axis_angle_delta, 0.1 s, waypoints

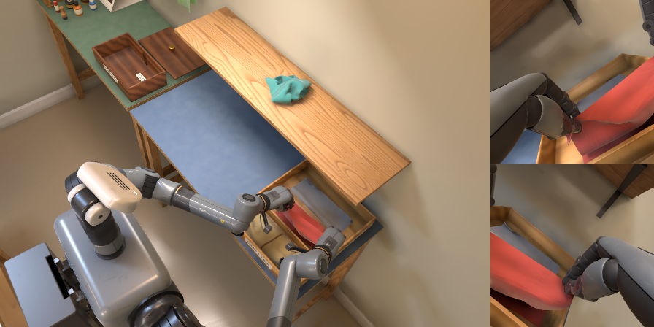R 658 -163 968, 35 13 -93, 90 23 37, 0, tips 16 43 124, 24 50 124, 6 51 126, -13 47 121. L 626 19 954, 38 -5 -92, -92 -7 -38, 0, tips 16 -39 125, 24 -55 126, 6 -52 126, -13 -48 121. Base. Camera 42 -456 2259, 36 44 -82, 82 -57 5

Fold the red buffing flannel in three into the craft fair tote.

right position: 3.6 0.4 3.6; rotation: 0.23 -0.95 -0.18 10.7; thumb: 0.6 3.3 -1.7; index: -0.1 -1.7 -0.9; middle: 0.0 -1.3 -0.7; ring: 0.0 0.0 0.0
left position: 3.6 0.3 3.5; rotation: 0.04 -0.99 0.09 10.2; gripper: 0.0; thumb: 0.6 -3.6 -1.9; index: -0.2 2.1 -1.0; middle: 0.0 1.4 -0.7; ring: -0.1 -0.1 0.0
base: 0.0 0.0 0.0
